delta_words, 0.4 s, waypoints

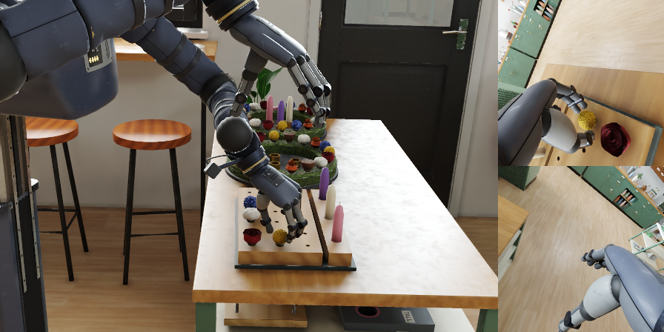R 48 230 846, 0 100 0, 98 0 -18, 96, tips 15 -12 123, 21 106 124, 4 106 125, -13 107 122, -28 104 102. L 83 570 1166, 12 98 17, -81 0 58, 36, tips 15 -21 124, 23 -73 125, 6 -72 125, -10 -40 66, -21 -39 59. Base. Camera 640, 1 34 94, 100 -3 0

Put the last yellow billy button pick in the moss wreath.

R right 0t500500500 L down 5 near 1 tipaway 0 close 13t500494500i500508500m500508500r500500500l500500500 B500500500
